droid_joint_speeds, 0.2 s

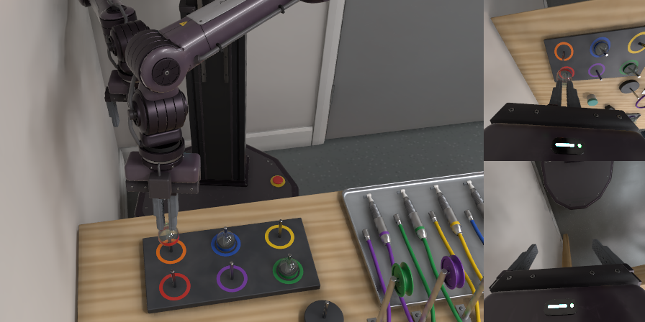R joints -24 10 -23 132 -3 -106 28, 283 -118 41, 0 0 -100, 0 100 0, 110. L joints 95 0 -108 60 -70 0 151, 613 -17 136, 26 0 -97, 0 100 0, 9. Torso joints 768. Camera 1213 136 947, -67 -3 -74, -5 100 0

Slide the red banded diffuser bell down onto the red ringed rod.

[0.00, 0.01, 0.00, 0.01, 0.00, 0.00, 0.01, 0.00, -0.11, -0.31, -0.14, -0.91, 0.10, 0.28, -0.51, 0.94, 0.000]
